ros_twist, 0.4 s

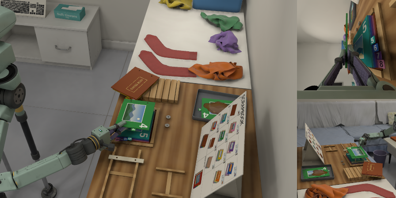R 656 159 90, 39 92 -8, 2 -10 -100, 4. Base. Camera 1116 -771 1191, -25 69 -68, 93 36 1

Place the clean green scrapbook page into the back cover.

twist: {linear: {x: -0.001, y: 0.000, z: -0.042}, angular: {x: 0.00, y: 0.00, z: 0.00}}
gripper: {position: 0.000}
cmd_vel: {linear: {x: 0.000, y: 0.000}, angular: {z: 0.000}}
